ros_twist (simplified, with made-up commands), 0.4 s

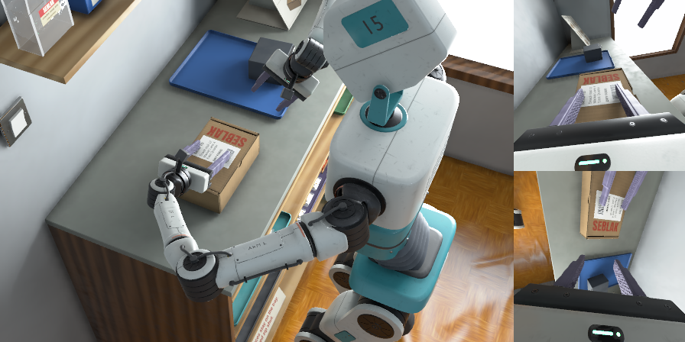R 399 -110 1071, 50 -16 -85, 87 2 50, 70. L 500 28 946, 3 -93 -37, -100 -3 -1, 77. Base. Camera -165 1031 2309, 30 -56 -77, -89 -46 -1

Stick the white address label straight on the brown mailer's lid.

right_twist: {linear: {x: -0.004, y: -0.017, z: 0.009}, angular: {x: 0.00, y: -0.01, z: 0.01}}
right_gripper: {position: 0.070}
left_twist: {linear: {x: -0.007, y: 0.000, z: -0.001}, angular: {x: 0.00, y: 0.01, z: -0.02}}
left_gripper: {position: 0.088}
cmd_vel: {linear: {x: 0.000, y: 0.000}, angular: {z: 0.000}}
